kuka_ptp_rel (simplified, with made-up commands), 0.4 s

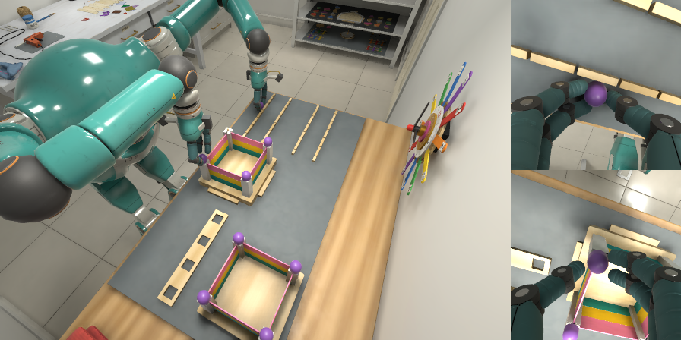R joints 135 45 -75 108 110 -91 -23, 405 12 138, 0 1 -100, -44 90 1, 24, tips 0 -20 146, 12 21 147, -12 20 147. L joints 128 119 -104 133 -83 79 -32, 357 391 29, 1 1 -100, 33 -94 0, 14, tips 0 18 146, 12 -16 147, -12 -11 146. Torso joints 343. Camera 774 -295 651, -34 51 -79, 85 52 -3

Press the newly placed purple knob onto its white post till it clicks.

R: PTP_REL {A1 0.17, A2 2.34, A3 1.18, A4 -0.29, A5 1.05, A6 -1.80, A7 -2.00}
R: GRIP(28.3)
L: GRIP(0.1)
